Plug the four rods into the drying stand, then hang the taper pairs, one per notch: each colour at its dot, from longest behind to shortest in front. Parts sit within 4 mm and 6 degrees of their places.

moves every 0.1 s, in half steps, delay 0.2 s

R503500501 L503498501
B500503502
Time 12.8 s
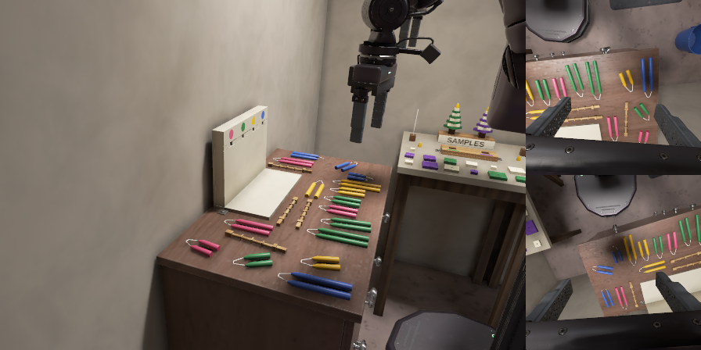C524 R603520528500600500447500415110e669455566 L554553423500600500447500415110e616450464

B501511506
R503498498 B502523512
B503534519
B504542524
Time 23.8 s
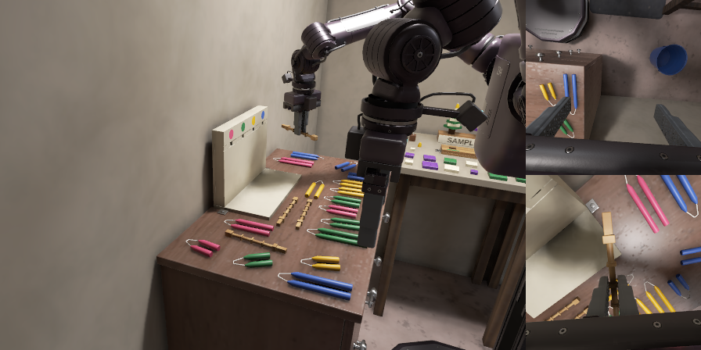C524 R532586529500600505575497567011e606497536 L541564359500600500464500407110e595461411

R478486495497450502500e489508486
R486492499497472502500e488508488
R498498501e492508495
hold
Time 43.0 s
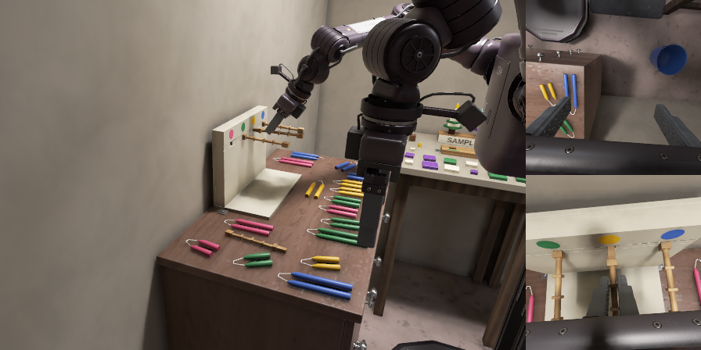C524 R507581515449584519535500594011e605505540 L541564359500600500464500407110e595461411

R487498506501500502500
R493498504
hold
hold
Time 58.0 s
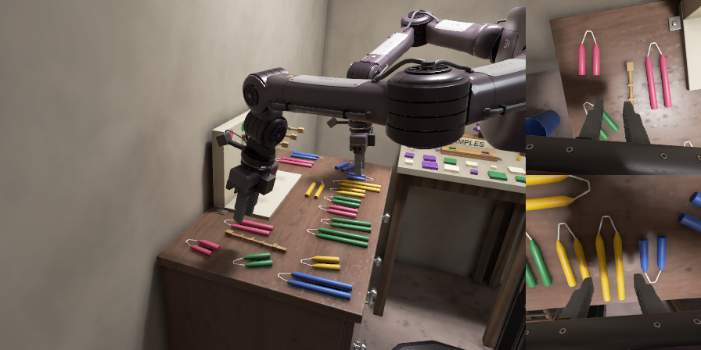C524 R581613520512599496536500593053e623508564 L496607431487599510554499584025e555527370

L511506503498496489500
hold
hold
hold
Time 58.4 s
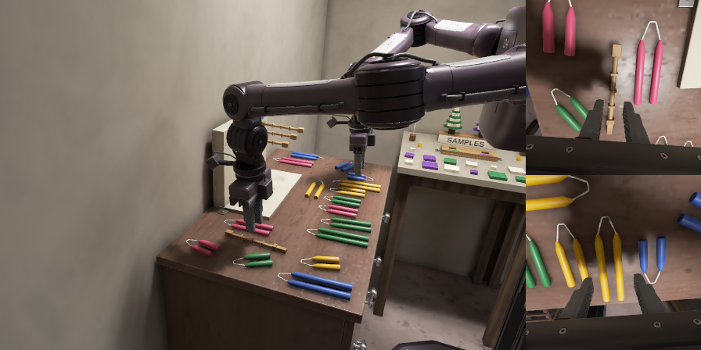C524 R581613521512599496536500593053e623508564 L501614435509599507544490589025e550526385

hold
hold
R500502500 L503500501
hold
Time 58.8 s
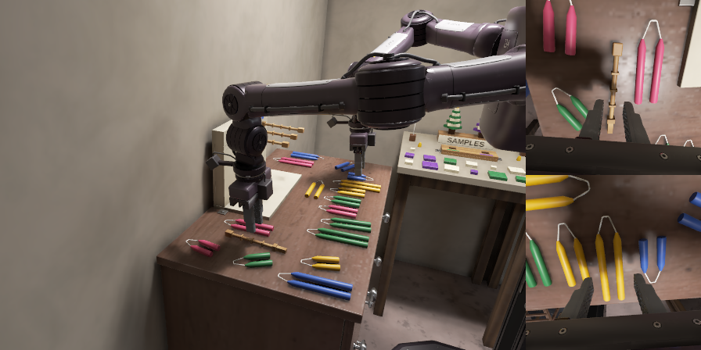C524 R581613520511599496536500593053e623508564 L501614434509599507544490589025e550526385

hold
L497522507e497502530
L493546511501498502500e495506541
L496546509e496508535
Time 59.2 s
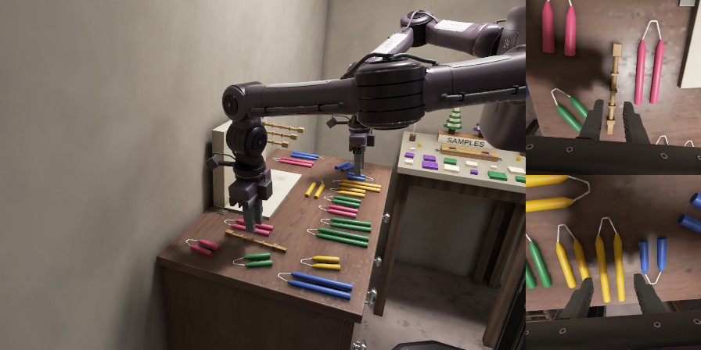C524 R580613520511599496536500593053e623508564 L501614434509599507544490589025e550526385

L500534504e498510527
L503520501
L503512498
hold
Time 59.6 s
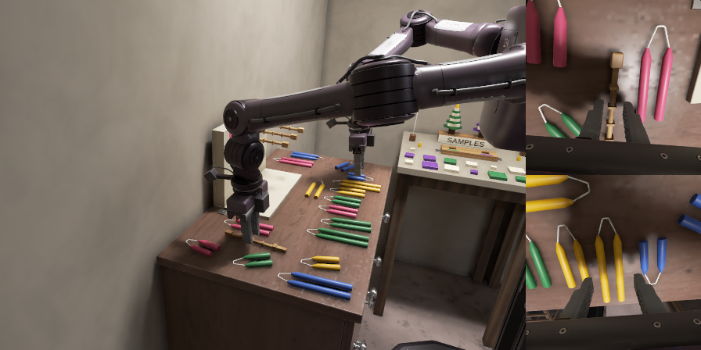C524 R580613521512599496536500593053e623508564 L499623436509599507544489589025e550527391

L504500500
L504498500500500500475
hold
hold
hold
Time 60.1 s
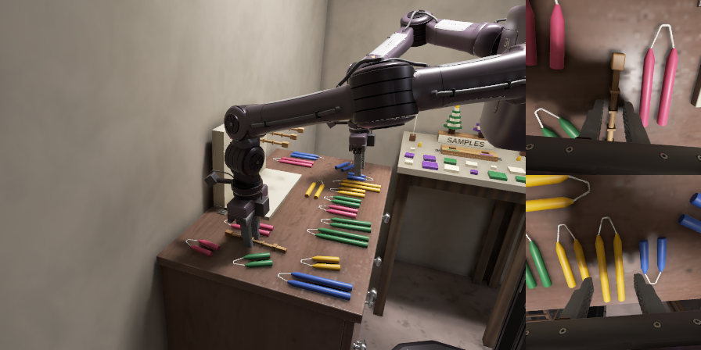C524 R580613520511599496536500593053e623508564 L499625436509599508544490589025e550528391

hold
hold
hold
hold
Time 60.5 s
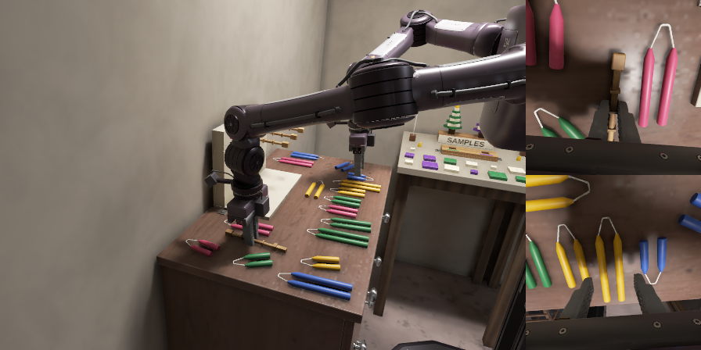C524 R580613520511599496536500593053e623508564 L499625436509599508544489589011e550528391

hold
hold
L503496498
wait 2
L504498500
hold
L504494500
L503472498498494501500
L503448498497486499500
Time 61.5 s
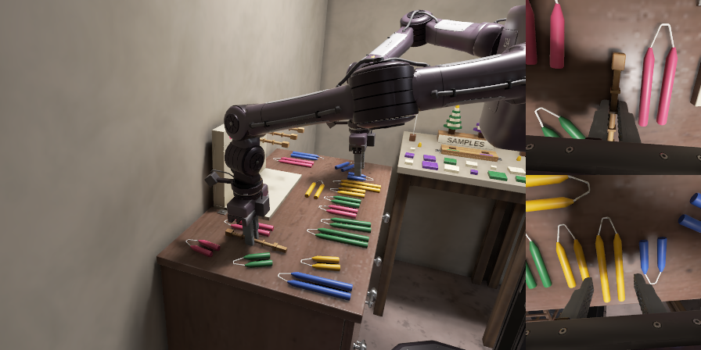C524 R580613520511599496536500593053e623508564 L499625436509599508544489589011e550528391

L514428503498462497500e500462484
L522420510498438497500e500440477
L530422519497422495500e498436482
L536430525496414493500e502444492
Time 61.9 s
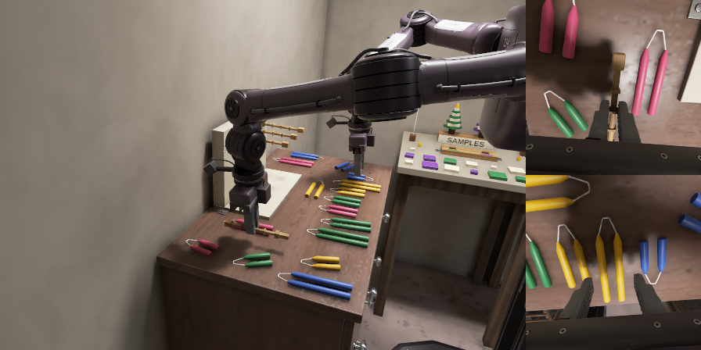C524 R580613520512599496536500593053e623508564 L500615437508599508530490595011e550522387

L536440527495412491500e502456496
L533446531496412493500e502466503
L531454535496412493500e502468511
L529456536496412493500e500472516
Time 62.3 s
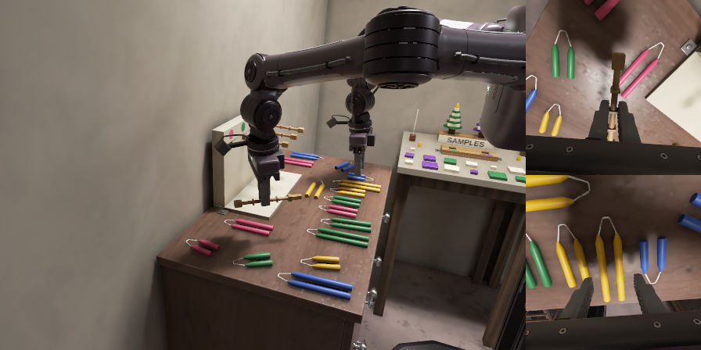C524 R580613520511599496536500593053e623508564 L507600442506599510468493595011e551510382

L527462537496412493500e500470523
L524466539496412493500e499476529
L520472540494412494500e499478536
L515474540495412496500e498482539
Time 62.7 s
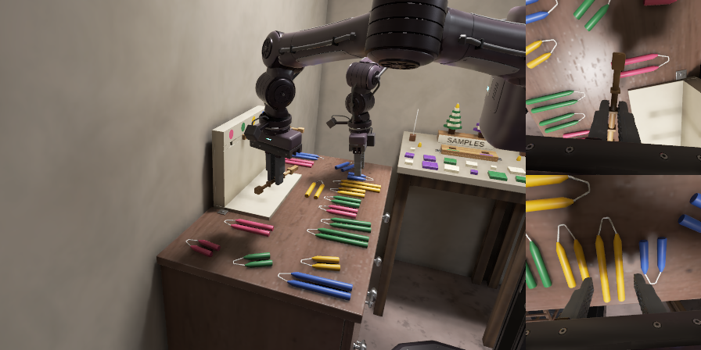C524 R580613520511599496536500593053e623508564 L513591450505599510416498555011e551503383

L509476541495412496500e498484543
L506480541495412496500e501480551
L500484542495412499500e502482557
L495486545496410500500e502490564
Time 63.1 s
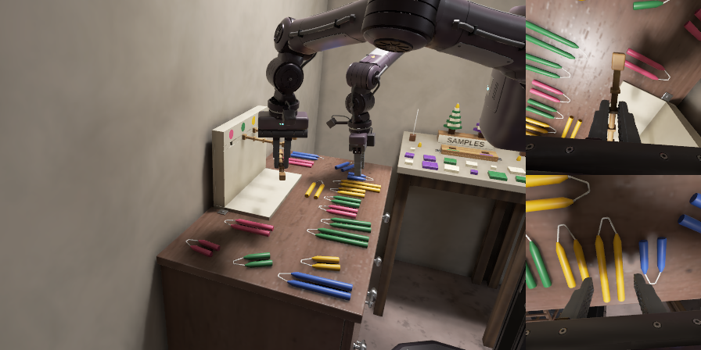C524 R580613521511599496536500593053e623508564 L515585459502600508400503491011e551498390

L483490545496410500500e503498571
L472494543497414502500e506502578
L466496537498428504500e507512573
L465498526499444503500e506520564
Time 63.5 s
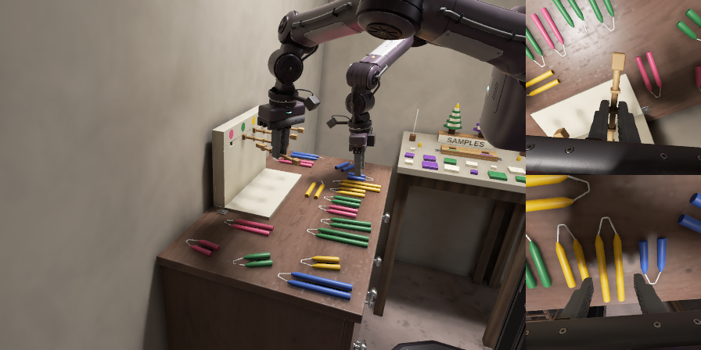C524 R580613521511599496536500593053e623508564 L513582469498600504428502430011e552495403

L478498514501468502500
hold
hold
L504498495500500500500
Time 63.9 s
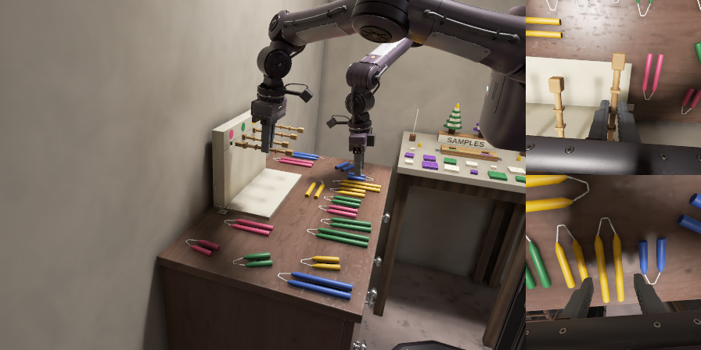C524 R580613521511599496536500593053e623508564 L506582475496600502463500407011e553497415

hold
hold
hold
hold
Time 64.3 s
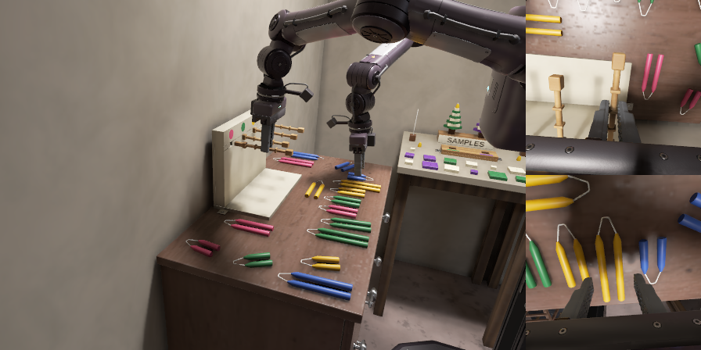C524 R581613521511599496536500593053e623508564 L506582475495600502464500407011e553497415

L502500496
L501500495
hold
hold
hold
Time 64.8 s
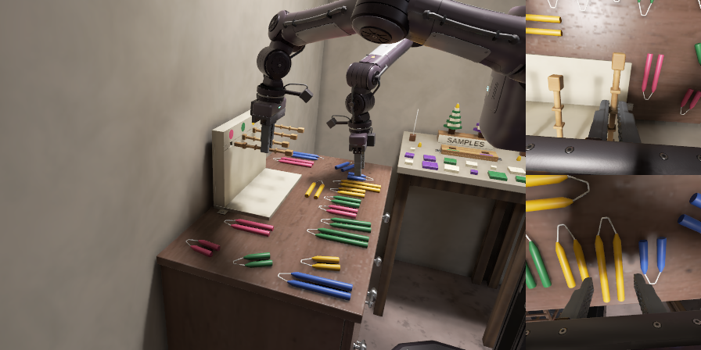C524 R580613521511599496536500593053e623508564 L506582475495600502464500407011e553497415

R507526493498502497500 L496498500
R510552489498502492500 L489498502499498498500
R507550493 L486500504
R502534496 L483498506
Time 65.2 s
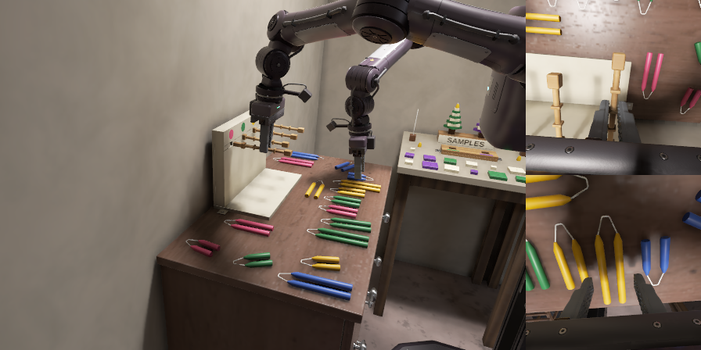C524 R581617520513599495536500593053e622510564 L505582475496600501464500407011e553497415

R502522496 L481498507
R503512498 L481498507
L483498503
R502500499 L488498503
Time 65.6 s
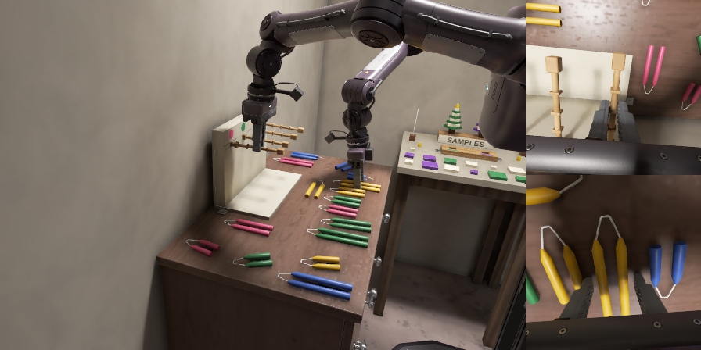C524 R582625519515599494536500593053e619515562 L500582477496600501465500406011e555499422

hold
L499498498
R499498498500500500460
R499500498500500500460
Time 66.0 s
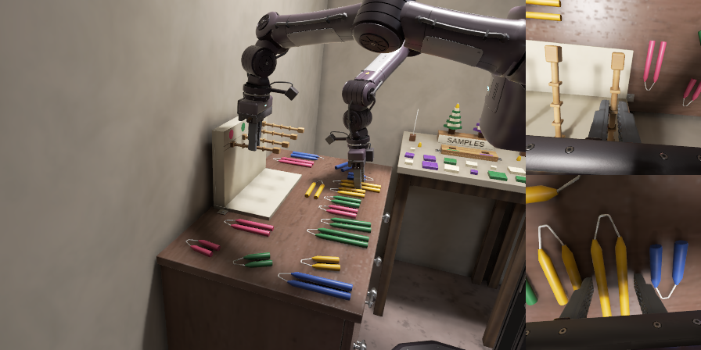C524 R582625519515599494536500593053e619515562 L498582478497600501465500406011e556502428

R501500497500500500460
hold
R502498499
R502498499500500500460
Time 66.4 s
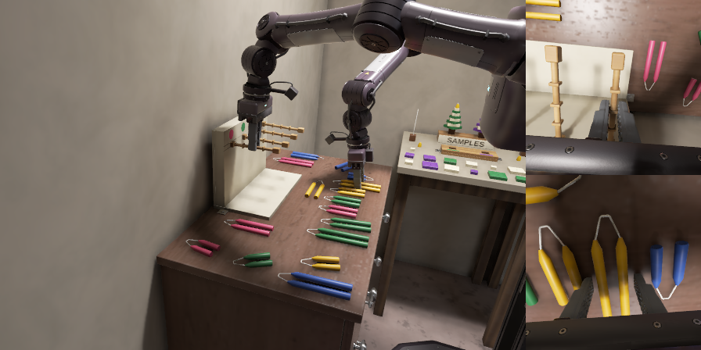C524 R582625519515599494536500593051e619515562 L498582478497600501465500406011e557502428

R500498500500500500490
R500498500500500500490
R502498499500500500490
hold
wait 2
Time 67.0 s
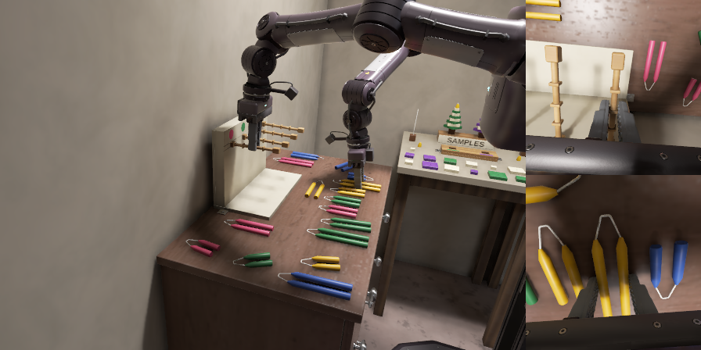C524 R582625519515599494536500593039e619515562 L498582478497600501465500406011e557502428

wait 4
R500498496
hold
hold
hold
L499500498501500502515
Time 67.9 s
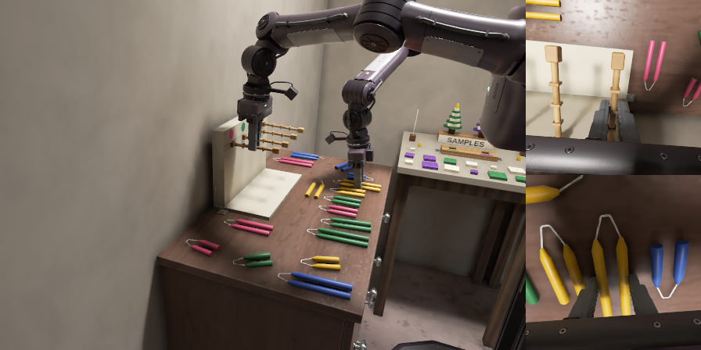C524 R582625519515599494536500593039e619515562 L498582478497600501465500406011e557502428

hold
hold
hold
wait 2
R502486499501500502500 L506478494
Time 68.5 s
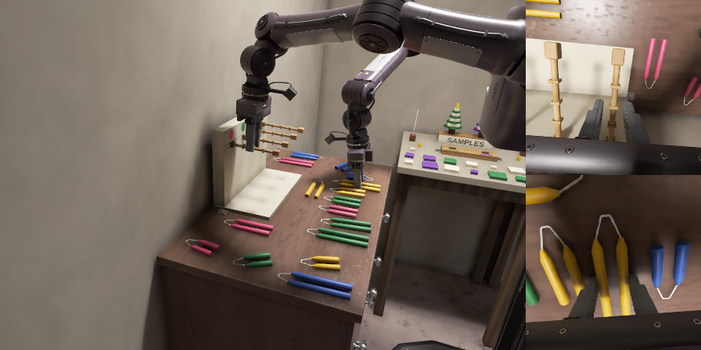C524 R581625519515599494536500593039e619515562 L497582478496600501465500406026e557502428

R497464499501500506500 L507448493500502500500e511474510
R486446499500500523500 L514430489498522501500e512448493
R471438494498500546500 L528434481498554501500
R455436488496498566500e583480543 L541458470497574499500
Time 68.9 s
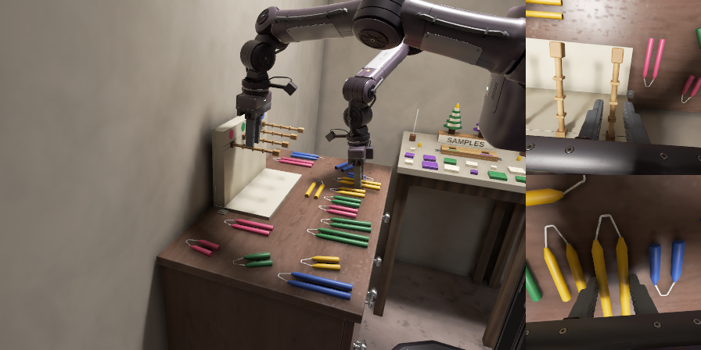C524 R581622519513599494536500593039e620513563 L497577478496600501464500407026e557498428

R442440482495498576500 L549488465497582499500
R434446480498500577500 L553514460496584500500
R430454477503502573500 L553528460496584500500
R432462476507504566500 L553538460496584498500
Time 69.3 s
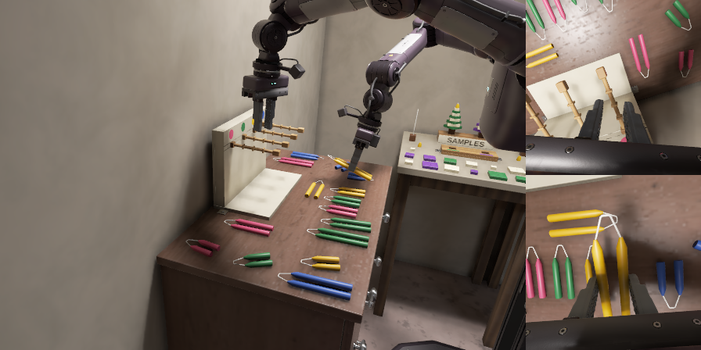C524 R572608517469595492531518593039e638509572 L505568473496600501423498436026e558486416

R437470478513506555500 L555544459498584497500
R445476480515508547500e473542491 L559548459498584497527e492506453
R451484478517508539500e460548485 L559550459498584497500e488518458
R455490480519510531500e430532470 L558554460499584494500e486530462
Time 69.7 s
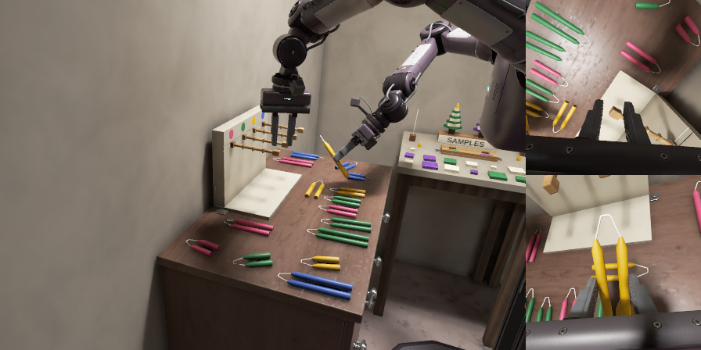C524 R558601513431572496523527594039e644516575 L515575466497600500401497487026e557483403

R455494483521510527500e398510452 L559558462498584492500e488530470
R451498481525512525500 L559558462498584492500e488534472
R450500479528516523500 L557560463499582491500e489534474
R451500481530518522500 L557560463503582489500e489538478
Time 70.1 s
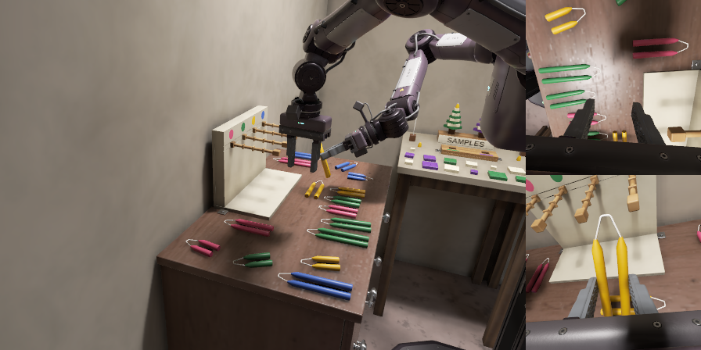C524 R546597509414549511523519595039e630522569 L530588457501600499417502556053e554487394

R455500483529518520500 L556558466503584489500e490538483
R467500488520514514500 L554558469504584488500e490544483
R487500494510506505500 L552556473506584487500e491542494
L543548478506576487500e492540495
